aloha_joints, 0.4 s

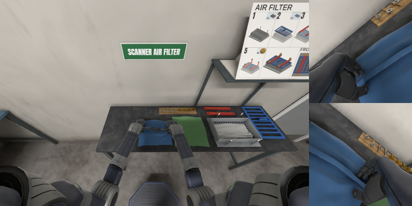R joints -47 11 39 72 -13 -43 13, 509 -103 15, 0 4 -100, 100 0 0, 30, tips 15 26 124, 21 68 125, 4 72 125, -13 64 122, -28 67 110. L joints -25 11 9 70 -14 -44 22, 517 90 16, 1 -3 -100, -100 0 -1, 27, tips 16 -27 125, 21 -67 126, 4 -71 126, -13 -64 122, -28 -66 109. Torso joints 790. Base. Head 0 49. Camera 112 0 789, 66 0 -75, 0 -100 0
[-0.429, 0.189, 0.161, 1.218, -0.238, -0.774, 0.390, 0.28, 0.016, -0.027, 0.125, 0.021, -0.067, 0.126, 0.004, -0.071, 0.126, -0.013, -0.064, 0.122, -0.028, -0.066, 0.109, -0.825, 0.185, 0.689, 1.258, -0.221, -0.758, 0.226, 0.31, 0.015, 0.026, 0.124, 0.021, 0.068, 0.125, 0.004, 0.072, 0.125, -0.013, 0.064, 0.122, -0.028, 0.067, 0.110, 0.790, 0.000, 0.000, 0.000, 0.001, 0.850]

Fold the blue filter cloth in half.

[-0.428, 0.189, 0.161, 1.212, -0.235, -0.777, 0.389, 0.15, 0.015, -0.035, 0.125, 0.021, -0.057, 0.126, 0.004, -0.070, 0.126, -0.013, -0.056, 0.122, -0.028, -0.058, 0.109, -0.823, 0.186, 0.690, 1.252, -0.218, -0.761, 0.223, 0.23, 0.015, 0.032, 0.124, 0.021, 0.063, 0.125, 0.004, 0.073, 0.125, -0.013, 0.056, 0.122, -0.027, 0.057, 0.110, 0.790, 0.000, 0.000, 0.000, 0.000, 0.849]
